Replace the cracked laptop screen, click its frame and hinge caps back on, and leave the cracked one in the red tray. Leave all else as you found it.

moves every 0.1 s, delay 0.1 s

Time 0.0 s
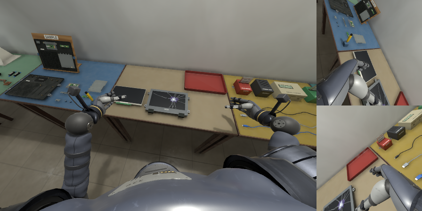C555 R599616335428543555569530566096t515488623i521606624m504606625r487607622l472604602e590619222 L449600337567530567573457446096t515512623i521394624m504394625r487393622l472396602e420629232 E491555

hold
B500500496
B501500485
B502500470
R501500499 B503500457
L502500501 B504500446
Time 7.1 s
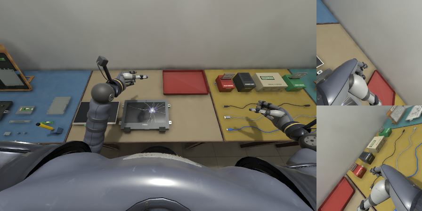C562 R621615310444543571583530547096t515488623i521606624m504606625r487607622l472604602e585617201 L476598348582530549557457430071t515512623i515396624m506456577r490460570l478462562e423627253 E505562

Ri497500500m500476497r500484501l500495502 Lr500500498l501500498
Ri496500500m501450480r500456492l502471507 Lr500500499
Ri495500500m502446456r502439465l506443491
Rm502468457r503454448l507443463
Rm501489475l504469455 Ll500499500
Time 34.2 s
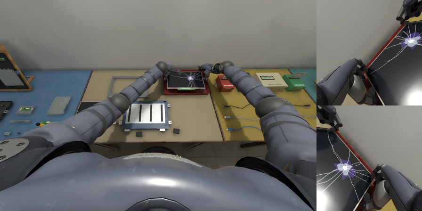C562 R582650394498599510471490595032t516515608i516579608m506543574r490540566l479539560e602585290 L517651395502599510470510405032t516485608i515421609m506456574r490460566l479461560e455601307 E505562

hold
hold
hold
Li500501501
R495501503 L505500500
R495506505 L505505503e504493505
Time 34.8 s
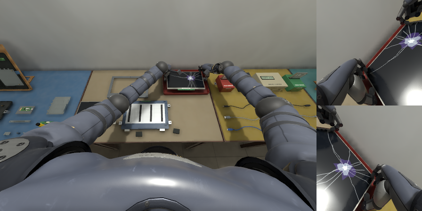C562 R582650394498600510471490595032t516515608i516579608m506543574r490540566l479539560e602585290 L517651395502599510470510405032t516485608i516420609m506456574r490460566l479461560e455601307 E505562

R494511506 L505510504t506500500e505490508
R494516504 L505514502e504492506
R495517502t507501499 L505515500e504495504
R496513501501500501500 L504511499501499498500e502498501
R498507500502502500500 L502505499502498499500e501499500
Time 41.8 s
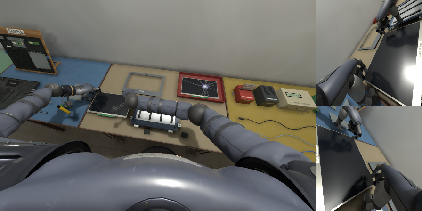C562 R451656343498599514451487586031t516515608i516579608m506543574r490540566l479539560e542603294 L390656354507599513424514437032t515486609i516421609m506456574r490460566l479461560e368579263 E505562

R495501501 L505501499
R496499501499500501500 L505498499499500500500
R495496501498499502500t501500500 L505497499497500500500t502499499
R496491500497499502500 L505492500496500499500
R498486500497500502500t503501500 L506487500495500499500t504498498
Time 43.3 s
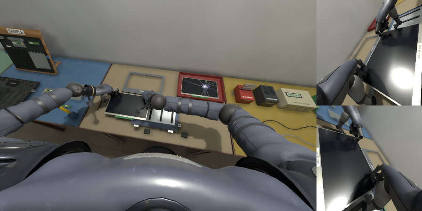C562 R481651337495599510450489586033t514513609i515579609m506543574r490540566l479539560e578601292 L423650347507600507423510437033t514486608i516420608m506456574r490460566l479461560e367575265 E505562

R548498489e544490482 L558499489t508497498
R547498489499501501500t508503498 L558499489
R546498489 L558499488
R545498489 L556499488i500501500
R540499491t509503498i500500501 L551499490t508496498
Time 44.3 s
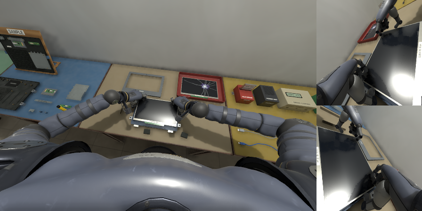C562 R528654327495599509450490586032t516514608i516579609m506543574r490540566l479539560e615590271 L469654337507600507423510437033t515486609i516421609m506456574r490460566l479461560e383599272 E505562

Ri500501500 L506499498t508496497
R494498499
Lt509495497
hold
hold
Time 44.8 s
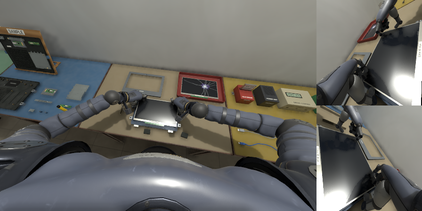C562 R528655327496599509450490586032t516514608i516580609m506543574r490540566l479539560e615590271 L469654337507599507423510437031t515485608i516421609m506456574r490460566l479461560e383599272 E505562

R492499499 L506501497t508497498
R492501499 L506503496
R492502499i500499500 L506504496
R492502499 L506503497t509498498
R494502500 L506502498
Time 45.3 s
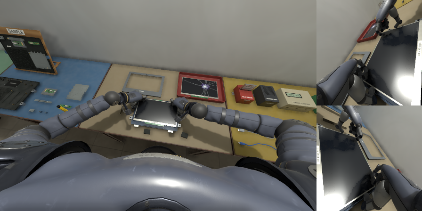C562 R527656327495599509450490586032t516514608i516580609m506543574r490540566l479539560e614591271 L469656337507600507423510437031t515485608i516421609m506456574r490460566l479461560e383599271 E505562

R495501500 L506501499
R496501501 L506501501
R497501502 L505501502
R499501502501501499500 L503500501501499501500
R500501502503501497500t506503499 L502500501503499502500
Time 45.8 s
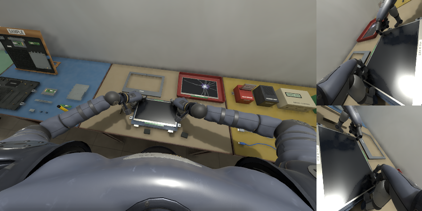C562 R528657327495600509450490586031t517515607i516579609m506543574r490540566l479539560e615591271 L468657338507599507423510437032t517485608i516421609m506456574r490460566l479461560e384599272 E505562

R501501500504501495500 L501500501504499503500t505498499
R503500500503502495500t503502500 L499500500505498503500t503499499
R504500500502501497500t501501500 L497499500504498502500t501499500
R506498499502501498500t499500501 L495497500502499501500t499500500
R505493498t497499501 L496492501t496501501
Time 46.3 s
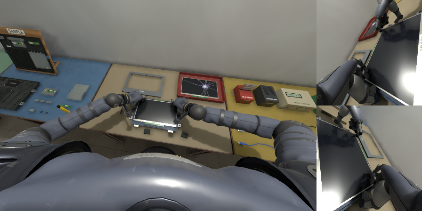C562 R530657327503599513451490586029t522517607i516579609m506543574r490540566l479539560e614592270 L467657338502599514423511437030t522484607i516421609m506456574r490460566l479461560e384600269 E505562

R502489499t496498501 L498489500t495502501
R501492500t496498501 L499492500t495502501
R500497500 L499498500500500501500
Rt498499500
hold
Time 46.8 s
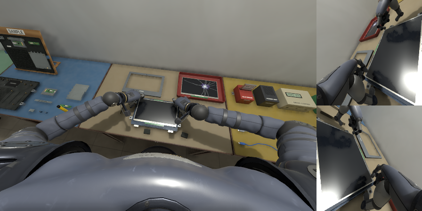C562 R531653327504599514451489587031t517515608i516579609m506543574r490540566l479539560e615591270 L465653339501599515423510437032t516486608i516421609m506456574r490460566l479461560e382598270 E505562

hold
hold
L501499501
hold
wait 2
R501494515501501500500t499495508i499508512 L499495515502499499500t500505508i500492512
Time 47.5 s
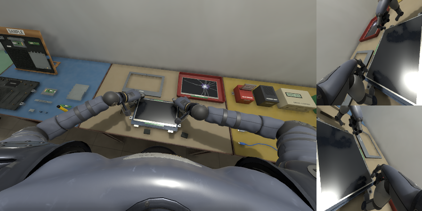C562 R531653327504599514451489587032t516514608i516579609m506543574r490540566l479539560e615591270 L466653339501599515423510437032t516486608i516421609m506456574r490460566l479461560e382598270 E505562

R501489531503503502500t499493511e496494514 L497490531502497497500t499507511i499492512
R495492539500508507500 L487493540497492493500
R490498540496512512500t500498504 L476498542492487489500t500502504i500499501
R486499539494515515500t500499502 L469500542490485487500t500501502
R484500538494516516500t500499501 L467501542490484487500
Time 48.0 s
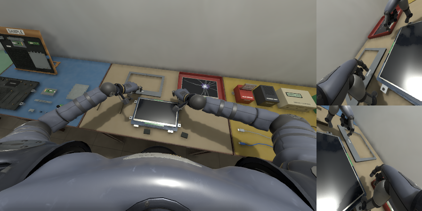C562 R529650342495599514462486592043t515508619i515587621m506543574r490540566l479539560e611590276 L460650354509599511433514427043t515493619i515413621m506456574r490460566l479461560e383597276 E505562

R484501539494516516500 L466501542489484487500
R485502539494516516500e476509515 L467501542488484487500
R485502539494516516500 L467502542489484487500
R485502539494516516500 L467502542489484487500
R485502538494517516500 L466503541488484487500
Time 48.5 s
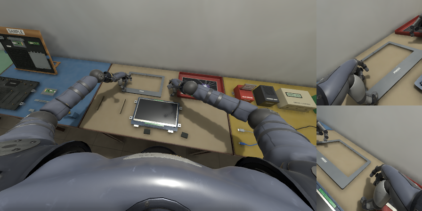C562 R520651362471595507493490599043t515507620i515587621m506543574r490540566l479539560e598596285 L445651375530595497458510410044t515493620i515413621m506456574r490460566l479461560e388595285 E505562

R486503535495515515500 L469503538489484488500
R491507521497509509500 L482508523494490493500
R497510506 L494511507
R500507499 L499508499
hold
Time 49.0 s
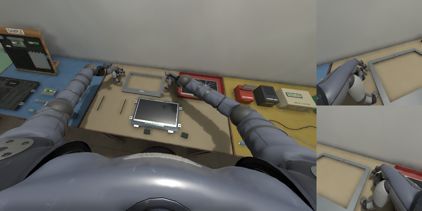C562 R513654378451587508517501598043t515507620i515587621m506543574r490540566l479539560e586600289 L432654393550586490482500402044t515493620i515413621m506456574r490460566l479461560e399595296 E505562

hold
hold
hold
hold
hold
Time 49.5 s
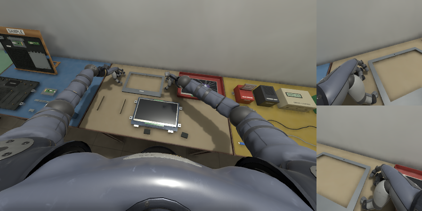C562 R513654378451587508517500598043t515507620i515587621m506543574r490540566l479539560e585600289 L432654393549587491482500402044t515493620i515413621m506456574r490460566l479461560e400596297 E505562

R501499500
hold
hold
hold
R498509498500501501500 L501508499
R496517496e494506497 L502516498
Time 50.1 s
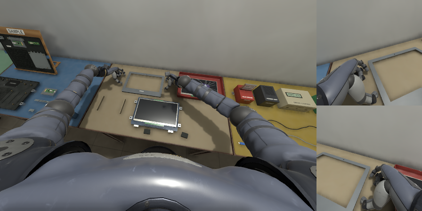C562 R513654378451587509517500598043t515507620i515587621m506543574r490540566l479539560e586600289 L432654393549587491482500402044t515493620i515413621m506456574r490460566l479461560e399596297 E505562

R494513497500501500500 L505512498
R493504500 L507504499
R491502501 L509502498
R491500501 L508500498
R493491501 L507491499
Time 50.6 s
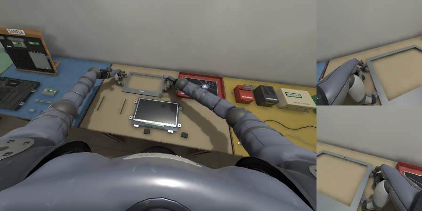C562 R511659378451587509519500598044t514507620i515587621m506543574r490540566l479539560e582602289 L434659392549587491482500402044t514493620i515413621m506456574r490460566l479461560e401598297 E505562

R494480500t503499500i501500500 L506480499
R496474496t505499500i502500500 L506475495t505501500
R499476488t506499500i503500500 L509477488i502501501e482492490
R505484474t507499500 L515486473t507502500i503501501
R511494461t508499500e529504477 L520495459499501499500
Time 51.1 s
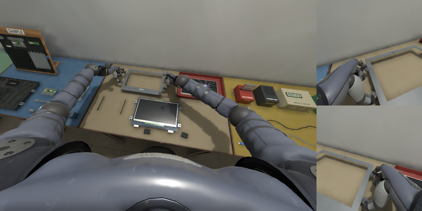C562 R511650376452587509519500598044t511507620i514587621m506543574r490540566l479539560e586601289 L436650390548587492482500402044t511493620i513413621m506456574r490460566l479461560e395595293 E505562

R513499454i503500500e532505472 L523499452t508502500
R513499452t509500500e530504469 L524500451t508501500
R513498452e528503468 L525501451t509501500i503500501
R513498453t509500500e526500467 L525500451
R512499454t510500500i502500501e524499467 L524500451t510501499i503500500
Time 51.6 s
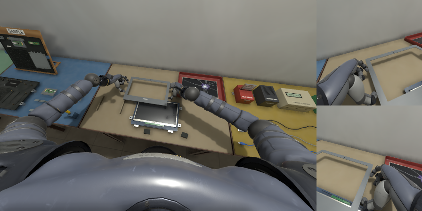C562 R520649352452587509519500598044t512506620i515587621m506543574r490540566l479539560e602602273 L444648367548587492482500402044t512493620i514413621m506456574r490460566l479461560e381592277 E505562

R512499454e523497467 L524500451i503500500
R512499453e523495466 L525500451t510502500
R512499453t511500500e521492465 L525500451499500498500
R512499453e520489465 L525500451
R510499456500499502500t512500499 L523500454t509501500
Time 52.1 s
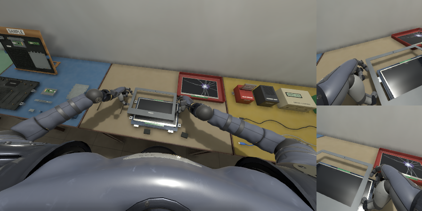C562 R529649329452587509519500598044t513507620i515588621m506543574r490540566l479539560e616598254 L453648343548587491482500402044t514494619i515413621m506456574r490460566l479461560e373589263 E505562

R504503473 L517503471t509500500
R497506490 L510507489
R493505499i502498500 L507506497t508500500
Rt511500500 Lt508499500
R493499500t511501500
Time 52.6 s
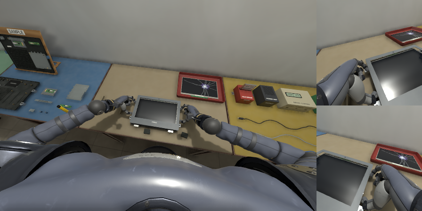C562 R534651314452587509518500598044t513507619i515589621m506543574r490540566l479539560e621595244 L458651329548587491482500402044t514493620i515412621m506456574r490460566l479461560e373591256 E505562

Lt507500500
Rt510501500
R493501499t510501500i502497501 L507502498
R492504498 L506505497i502502501
R492504498i502496500 L506506496
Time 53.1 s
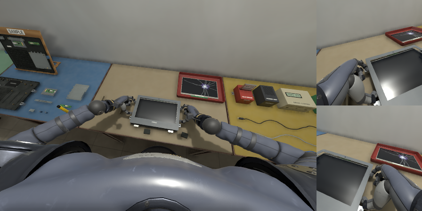C562 R534652314452587509518500598043t513508620i515589621m506543574r490540566l479539560e621595244 L458651329548587491482500402043t513492620i515411621m506456574r490460566l479461560e373591255 E505562

R493504499t509501499 L506505497i502503501
R496503499i502496500 L504504498t507501500
R499501499 L502503499i503503500
R504500499i501496501 L497502500
R508499499t506500500i500497500 L493499501
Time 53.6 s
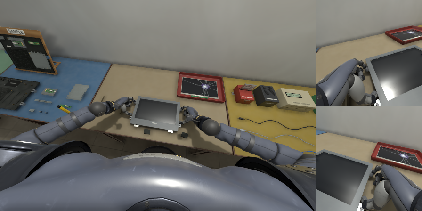C562 R534654314451587509518500598041t515509619i516587621m506543574r490540566l479539560e621596243 L458654328549587491482500402043t514493620i515412621m506456574r490460566l479461560e373592255 E505562

R507495499i499501500 L493495501500500500500i500501500
R503491499500501499500t497498501i499503500 L497491500500500502500t498500500i498499500
R496489502499501492500t495498501i499503500 L505489499501500507500t496500500
R489490505498500486500t495498501 L511490500502500513500t496501500
R483495505497499484500e478520530 L517495499503500517500
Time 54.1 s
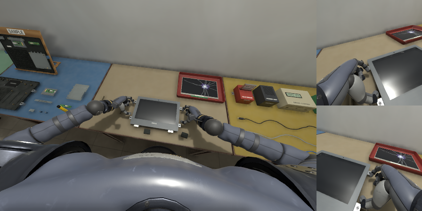C562 R536651314455589509519500598043t518507620i515587621m506543574r490540566l479539560e622594244 L456651328545589491482500402043t517493620i516414621m506456574r490460566l479461560e372590256 E505562

R481500504497500484500 L519499498503500516500
R487501502498500490500 L512500499502500510500
L504500499
hold
hold
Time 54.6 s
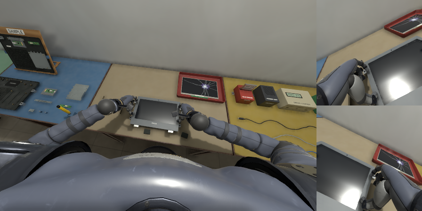C562 R530650315474596504518500598044t515506620i515587621m506543574r490540566l479539560e612603254 L462650328525597495482500402044t515494620i515413621m506456574r490460566l479461560e380600257 E505562

R501503500 L500504500
R501507500500500499500 L500509500
R500508500 L500509500
R500508500 L500507500
R500510500t499500500 L500509500
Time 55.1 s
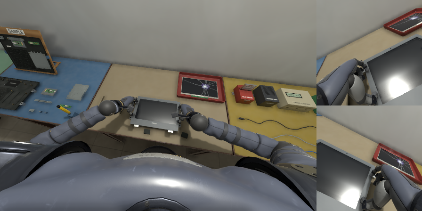C562 R530652315475597504518500598044t515506620i515587621m506543574r490540566l479539560e612603254 L462652328525597495482500402044t515494620i515413621m506456574r490460566l479461560e381601257 E505562

R500512500 L500511500i499499500
R500512501 Lt500500501
hold
L500511501
Li500500499
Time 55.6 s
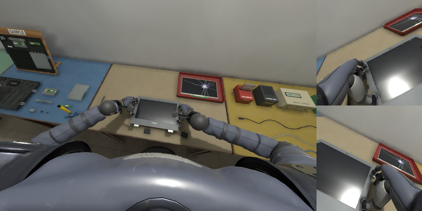C562 R530653316474597504518500598044t516507620i515588621m506543574r490540566l479539560e612603255 L462653329525597495481500402044t515493620i515413621m506456574r490460566l479461560e381601259 E505562

R500510500t499501498i500496494 L499509500t500498498i500504493
R502499500501499499500t499505492i500495492 L498499500501500500500t500495492i500505492
R504488498502497497500i500495492 L499487499503502501500i500505492
R504485491506491492500t500504492i500496493 L505484491509511505500t500496493i501504494
R503492482509483486500t501508499i501492498e508491499 L512491480515520509500t500492499i501508498
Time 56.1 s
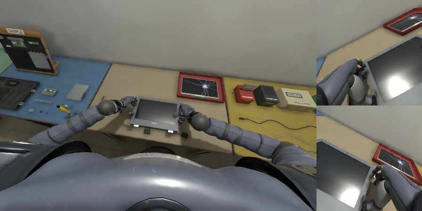C562 R531650314476597504516500599036t515511613i515582613m506543574r490540566l479539560e613602253 L462651327524597495480500402036t515489613i515418613m506456574r490460566l479461560e380600257 E505562

R502498477510479483500t502524495i503478492m500500497r500500497l500500498e508491498 L515498475517524511500t502476495i503522493m500500497r500500498l500500498
R502500478510478482500t501506500i501495499m500500499r500500499l500500499 L515500475517525512500t500496500i500503499m500501500r499500500l501500500
R502502479510478482500t500493498i499508500m500500501r500500501l500500501 L515501476517525513500t500507497i499491500m500500501r500500501
R503502478510478482500 L515502475517525513500l500500501
R502501476510477482500 L515502474517526512500
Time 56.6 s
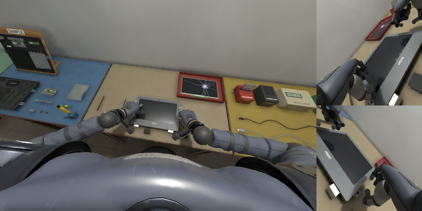C562 R534649304503598518475484596021t516522610i516572609m506543573r490540565l478539559e617598252 L468649316506598519438519424022t516479610i516427609m506457573r490460566l479461559e377598254 E505562

R503502476509477482500 L514501474517526512500
R503503477509478482500i500501500 L514502475517525512500t500501500
R504503478510478482500e506493495 L514503476517526512500
R504503477510478482500 L513503476517526512500
R504503477510478482500 L513502476517525512500
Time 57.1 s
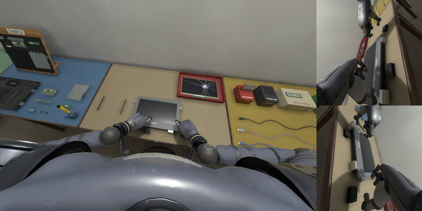C562 R536649293523589539436484575032t516515609i516579609m506544574r490540566l478539560e620595248 L475649304501589546409519464032t516485608i516421609m506456574r490459566l478461560e376597252 E505562

R504503477509478482500 L513502475516525513500
R504504479509479483500 L512504477515524512500
R503510487505487490500 L507510487510515507500
R501515496 L502515496
R500511500500500499500 L500511500
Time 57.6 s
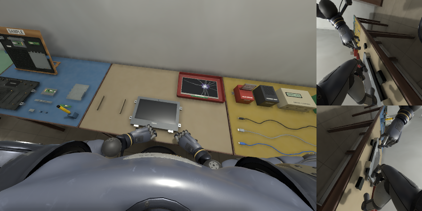C562 R538650282528571564409499541032t516515609i516579609m506544574r490540566l478539560e623592243 L482650292510571569401501513032t516485608i516421609m506456574r490459566l478461560e377597253 E505562

hold
hold
R500500500
R500501501500499501500 L500502500
R501508503500495501500 L499509499
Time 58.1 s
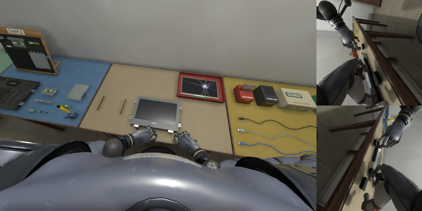C562 R538654282529570565409501540032t516515609i516579609m506544574r490540566l478539560e623593243 L482654292511571570401500515032t516485608i516421609m506456574r490459566l478461560e377598252 E505562

R502515504500492501500t500503498i500497499 L498515499t501497498i501503498
R502516502500494500500t500503499r500500499l501500499e502495505 L499515500t500497500i500504500r500500499
R501512500t500502499r500500499l501500500 L500512500t500498499i500502499r500501500
R500506501t501504499i501496498m500500499l500500499 L500507500
Rt500500499i500500499m500500501r500500501l500500501 Li500500499
